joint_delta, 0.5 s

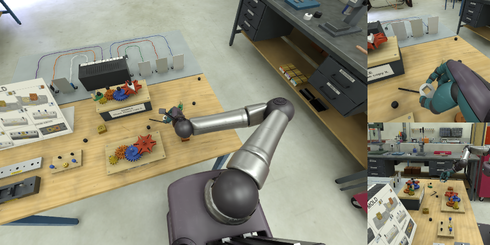R joints 47 94 69 128 21 -69 -37, 501 149 119, 30 54 -79, 87 -49 0, 16, tips 15 26 124, 16 69 125, 6 45 62, -10 41 56, -22 41 51. Torso joints 766. Base. Camera 10 141 837, 53 -9 -85, -17 -99 0

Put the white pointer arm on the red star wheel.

R282574525528487248603485t501514497i501487497m500500500r500501499l500500500 T499 B500500500
